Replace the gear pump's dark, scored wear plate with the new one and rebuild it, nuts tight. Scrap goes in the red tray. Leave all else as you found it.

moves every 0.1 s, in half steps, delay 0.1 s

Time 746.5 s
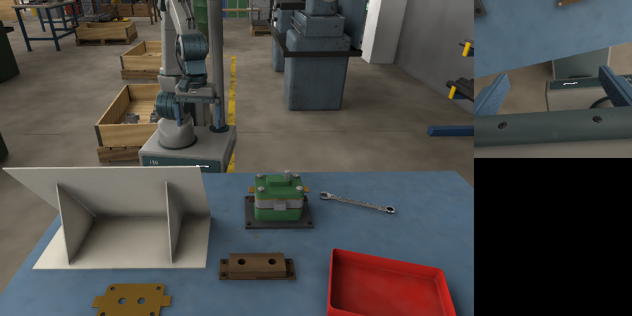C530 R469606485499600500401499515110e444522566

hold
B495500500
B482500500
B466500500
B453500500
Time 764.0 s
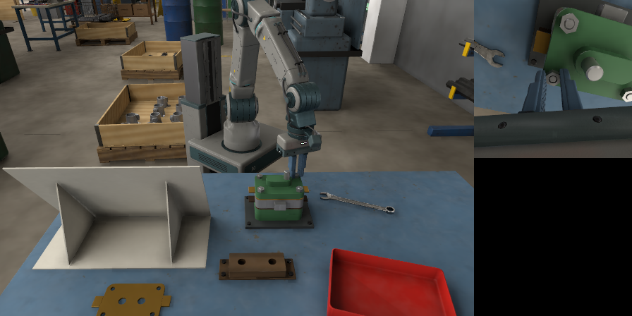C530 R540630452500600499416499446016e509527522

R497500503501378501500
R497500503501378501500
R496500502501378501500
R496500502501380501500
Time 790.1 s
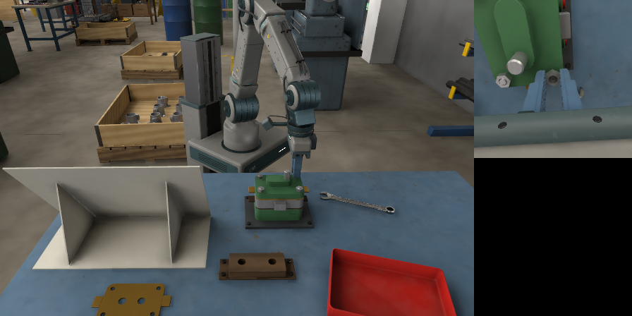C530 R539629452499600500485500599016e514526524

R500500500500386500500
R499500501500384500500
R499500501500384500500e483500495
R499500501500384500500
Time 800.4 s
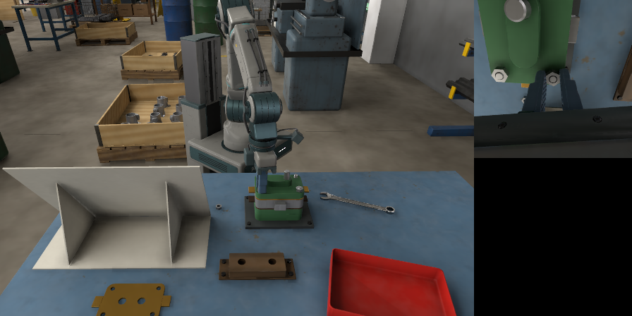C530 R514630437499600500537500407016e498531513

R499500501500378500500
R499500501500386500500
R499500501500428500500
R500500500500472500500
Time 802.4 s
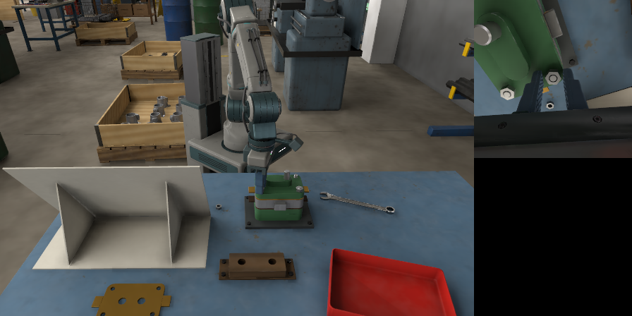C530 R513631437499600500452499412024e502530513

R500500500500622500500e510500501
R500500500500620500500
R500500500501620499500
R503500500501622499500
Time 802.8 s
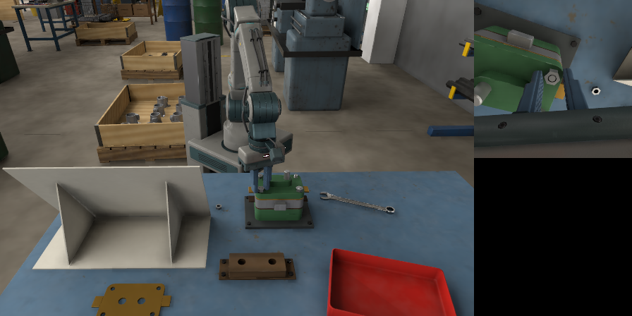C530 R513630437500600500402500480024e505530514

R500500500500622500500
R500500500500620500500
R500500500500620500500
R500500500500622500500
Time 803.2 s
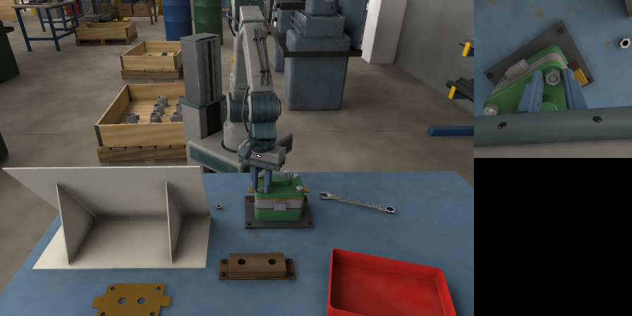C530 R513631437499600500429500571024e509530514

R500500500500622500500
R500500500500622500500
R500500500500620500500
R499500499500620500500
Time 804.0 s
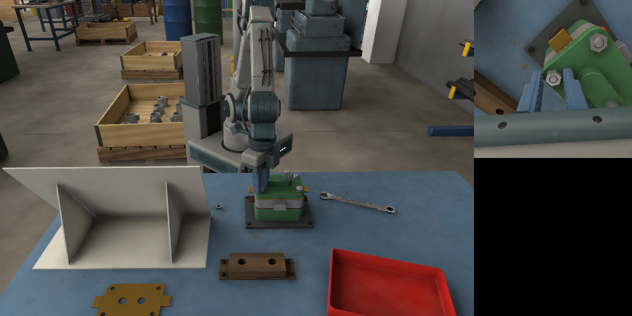C530 R514631437499600500579501562017e516530515

R500500500500528500500
hold
R500498500500492500500
R500498500500452500500
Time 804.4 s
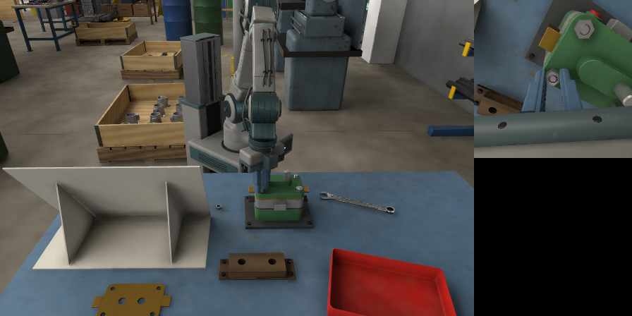C530 R514631437499600500581501559016e516531515

R500498500500408500500
R500498500500384500500
R500498500500378500500
R500498500500378500500
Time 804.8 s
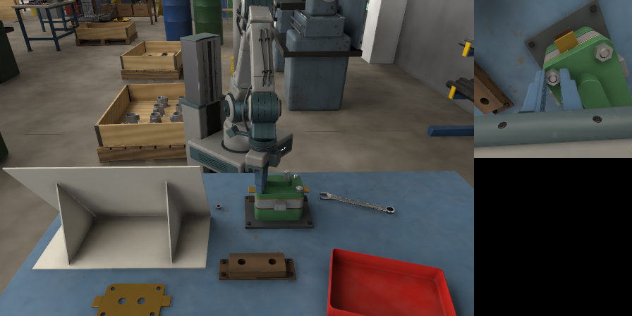C530 R514631437499600499519501598016e513530514

R500498500500380500500
R500498500500380500500
R500498500500378500500
R500498500500378500500
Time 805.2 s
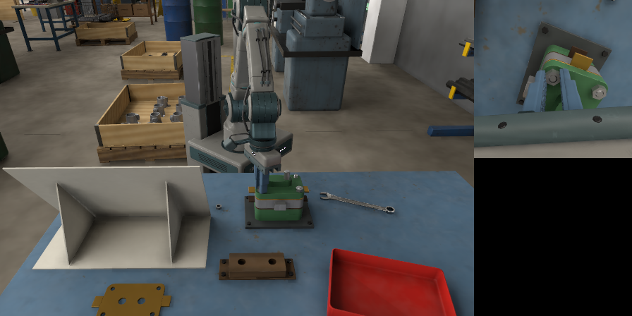C530 R514630437499600500437500578016e510530514

R500498500500378500500
R500498500500380500500e476500497
R500498500500380500500
R500498500500378500500
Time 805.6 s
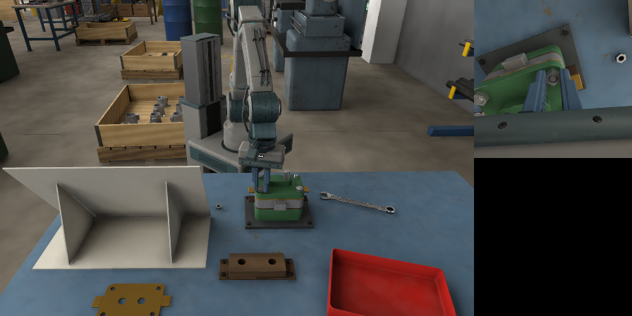C530 R513630437500600500400500502016e505530514

R500498500500378500500
R500498500500378500500
R500498500500380500500
R500498500500380500500
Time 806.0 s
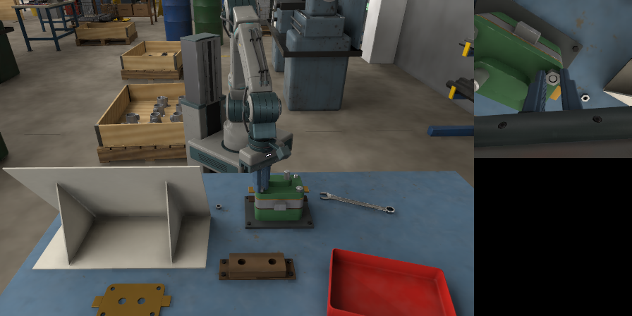C530 R513630437499600500443500418016e502530513

R500498500500378500500
R499498501500378500500
R499498501500378500500
R499498501500380500500
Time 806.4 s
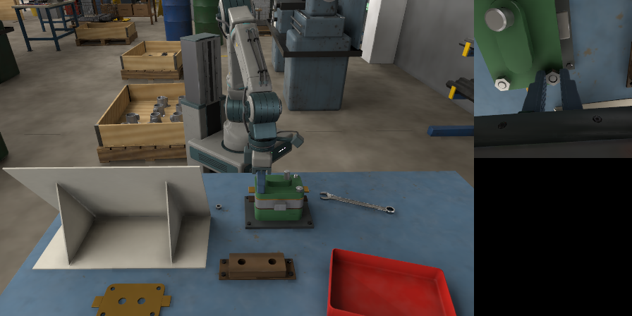C530 R513630436499600500526500404016e499530513

R499498501500380500500e474504496
R499498501500378500500
R500498503500386500500
R500498503500428500500
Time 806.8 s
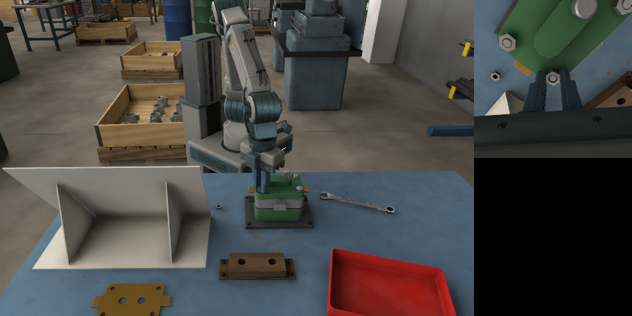C530 R513630436499600500588501453016e494531512

R500498503500472500500
hold
hold
R499500501501502501510
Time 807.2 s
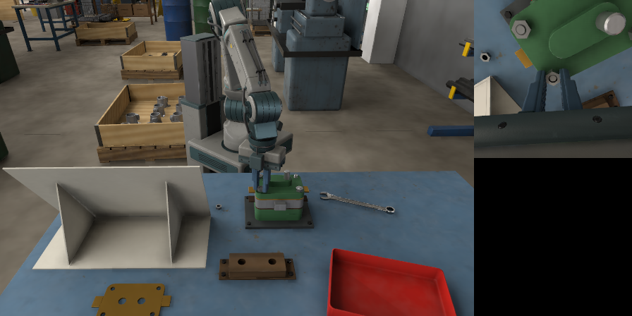C530 R513630436499600499591501458016e493531512

R499500501501502501508
hold
R501500501500500500500
R501498501500508500500
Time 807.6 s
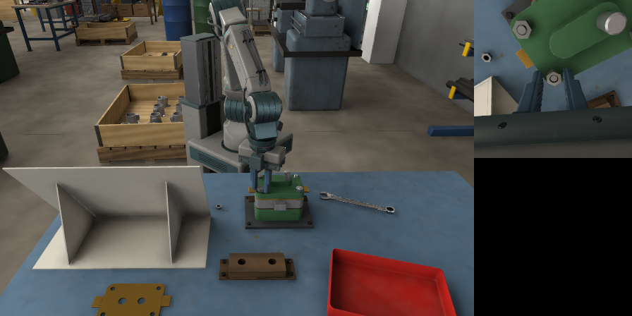C530 R513630437499600500591501458024e493531512

R500500500500548500500
R500500500500592500500
R501500499500616500500
R501500499500622500500
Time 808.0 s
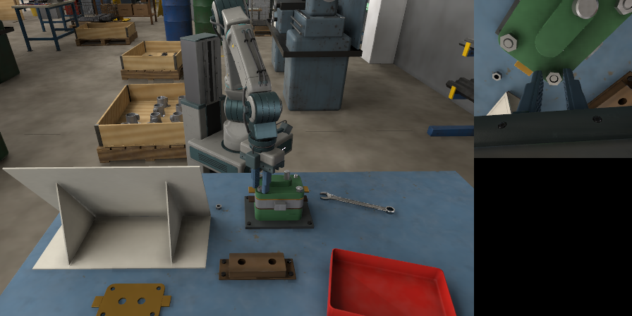C530 R513630437499600500556501417024e496531512

R500500500500622500500
R500500500500622500500
R500498500499622501500
R500500500499620501500
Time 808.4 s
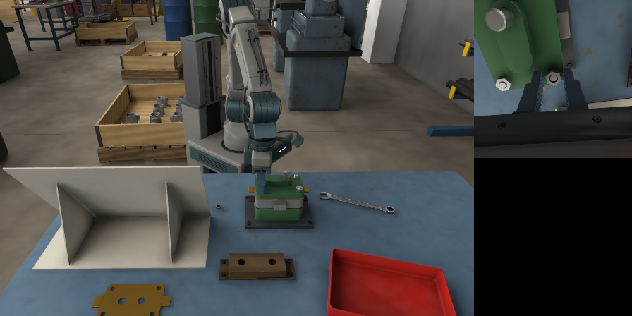C530 R513630437499600500471500404024e501530513

R500500500500620500500
R500500500500622500500e510500501
R500500500500622500500
R500500500500620500500
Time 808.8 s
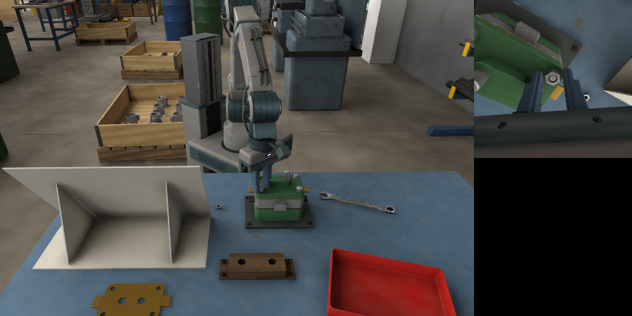C530 R513630437499600500408499460024e504530514

R500500500500620500500
R500500500500622500500
R500500500499622499500
R500500500499620499500
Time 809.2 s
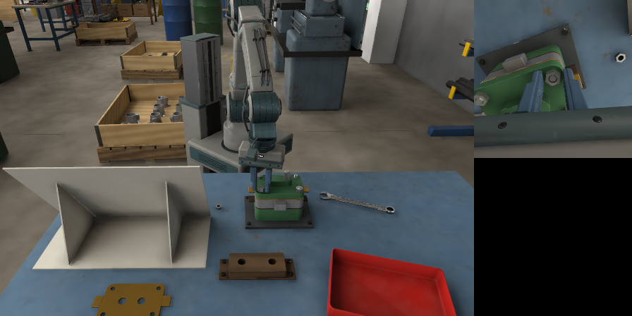C530 R513630437499600500410500545024e508530514

R500500500500620500500
R500500500500622500500
R500500500500622500500
R500500500500622500500
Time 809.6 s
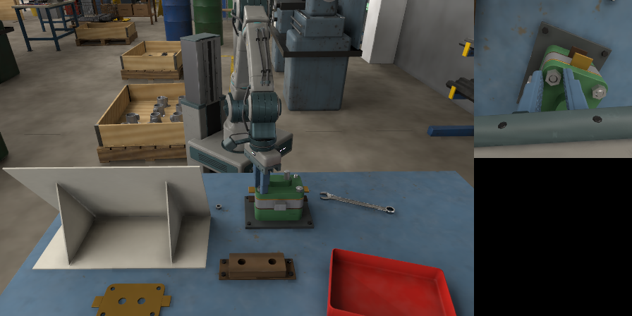C530 R513630437499600499477500597024e512530515

R500500500500620500500
R500500500500620500500e511500502
R499498501500620500500
R499498499500614500476
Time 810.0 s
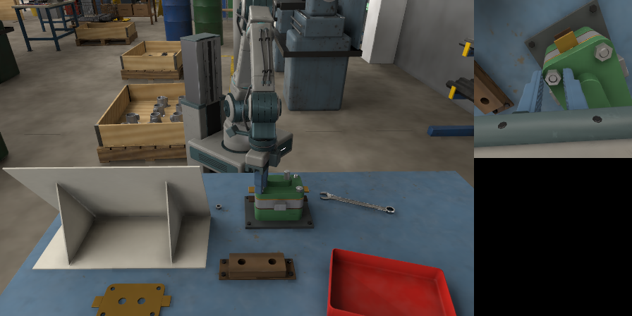C530 R513630437499600500567501574023e515530515

R500500500500574500500
hold
hold
R499500499499492501500
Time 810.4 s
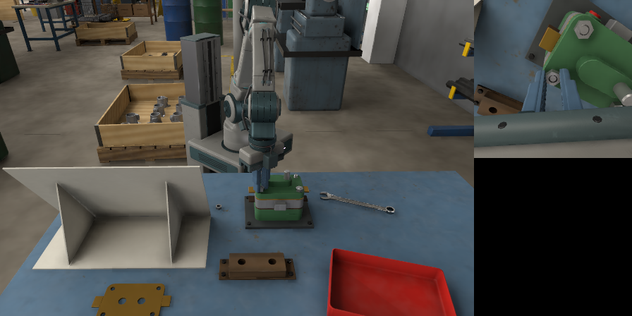C530 R513630437499600500582501558016e516530515

R499500499499452501500
R500500500500410500500
R500500500500386500500
R500500500500382500500
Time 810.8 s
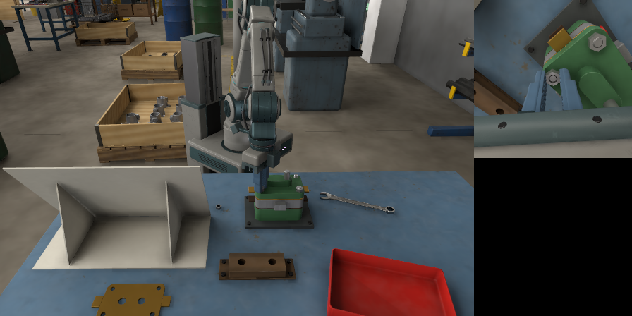C530 R513630437499600500541501591016e514530515

R500500500500380500500
R500500500500380500500
R500500500500380500500
R500500500500382500500
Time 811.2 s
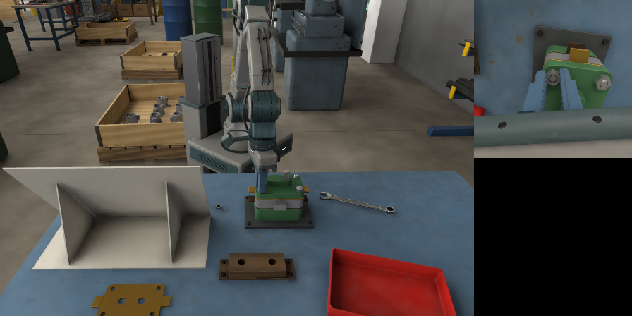C530 R513630437499600499448500585016e511530515

R500500500500382500500
R501500501500382500500
R501500501500380500500e477500496
R500500503501380501500
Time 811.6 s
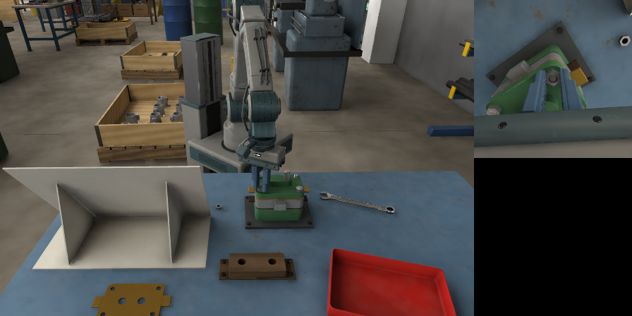C530 R513630436500600499404500527016e507530514

R500500503501382501500
R499500501501382501500
R499500501500380500500
R499500501500380500500
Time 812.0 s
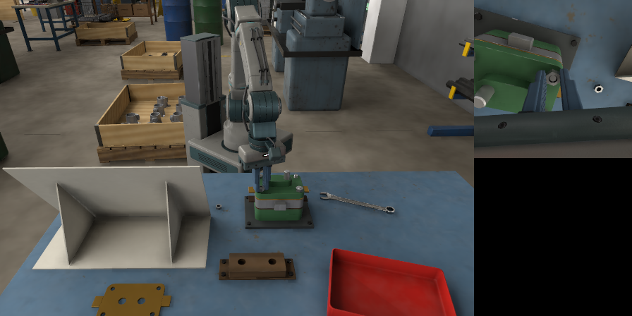C530 R514630436500600500416500445016e503530514

R499500501501382501500
R499500501501382501500
R499500501501380501500
R499500501500380500500
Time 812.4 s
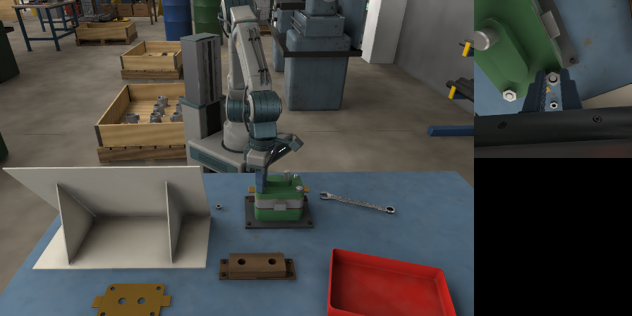C530 R514630436499600500487500401016e500530513

R499500501500382500500
R499500501500390500500e476504497
R499500501500428500500
hold
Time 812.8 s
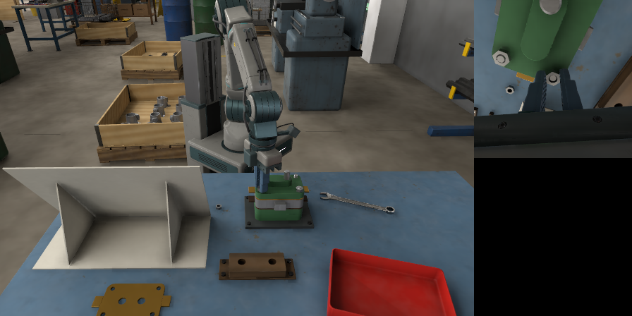C530 R514630437499600500557500418016e496531513

hold
R499500501500500500500
hold
hold
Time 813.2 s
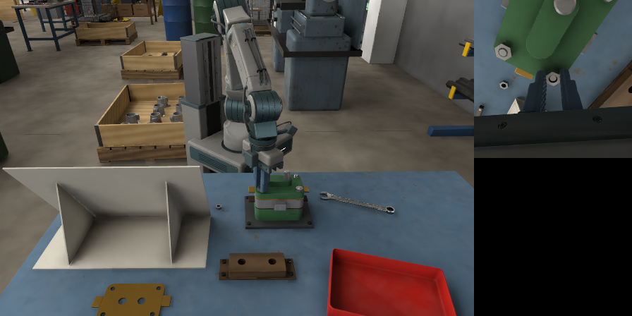C530 R514630437499600500558500419016e496531513

R499500501500502500510
R499500501500502500508
R500500500
hold
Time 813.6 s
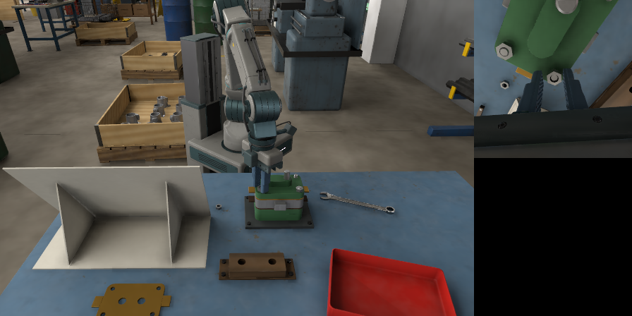C530 R513630437499600500558501418024e496531513

R501500499500508500500
R500500500500546500500
R500500500500590500500
R500500500500612500500
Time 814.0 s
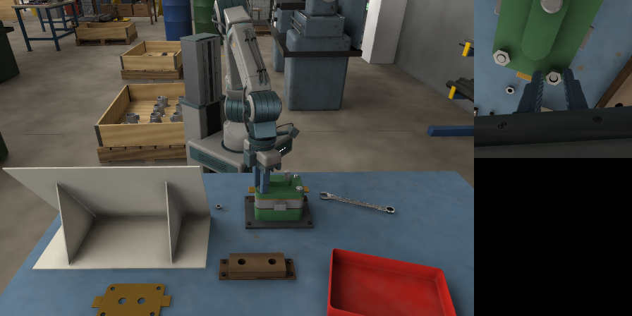C530 R513630437499600500519500402024e498530513

R500500500500616500500
R500500500500616500500
R500500500500616500500
R500500500500616500500
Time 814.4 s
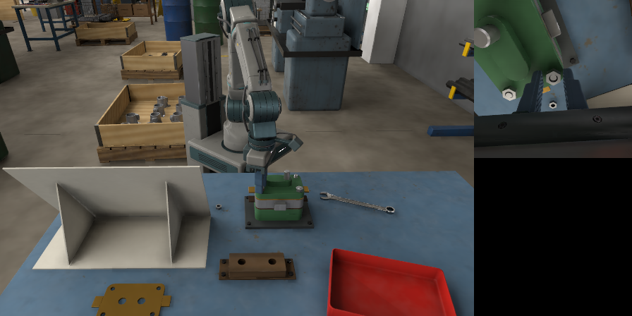C530 R513630437500600500448500414024e502530514

R500500500500616500500
R500500500500616500500
R500500500500616500500
R500500500500616500500
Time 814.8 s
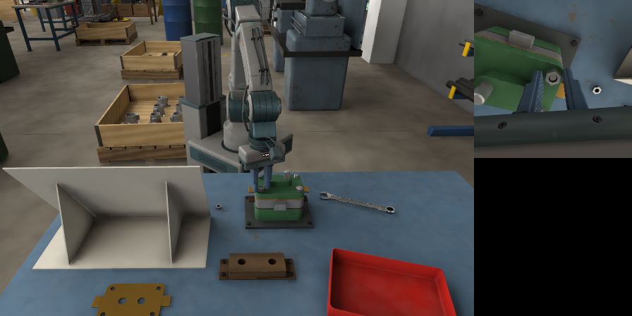C530 R513630437499600499402499481024e506530514

R500500500500616500500
R500500500500616500500e508500500
R500500500500618500500
R500500500500618500500
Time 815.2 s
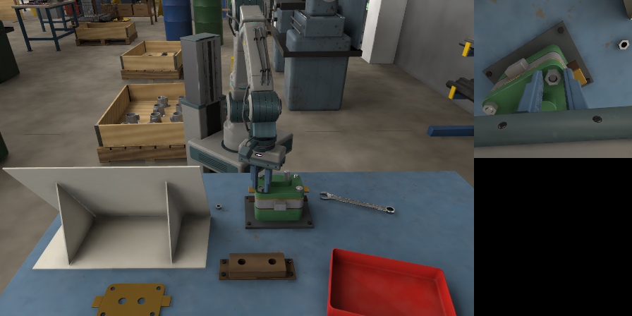C530 R513630437499600500420499560024e508530514

R500500500499616499500
R500500500499616499500
R500498500500616500500
R501500499500616500500
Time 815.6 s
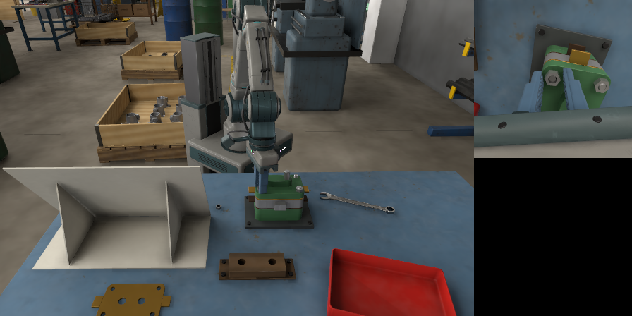C530 R514630437499600499502501600024e512530515

R500500500500608500476
R499500501500570500500
hold
R500500500500504500500
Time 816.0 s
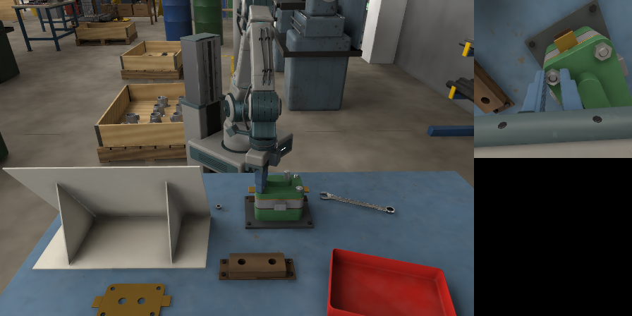C530 R514630437499600500542501591016e514530515

R500500500500492500500
R500500500500454500500
R500500500500410500500
R500500500500388500500
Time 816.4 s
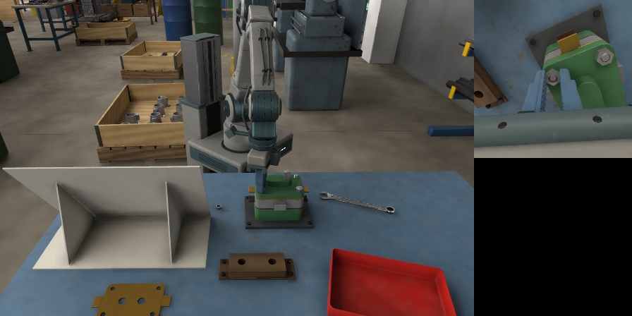C530 R514630437499600499512501599016e513530515

R500500500500384500500
R500500500500384500500
R500500500500384500500
R500500500500384500500e477500498
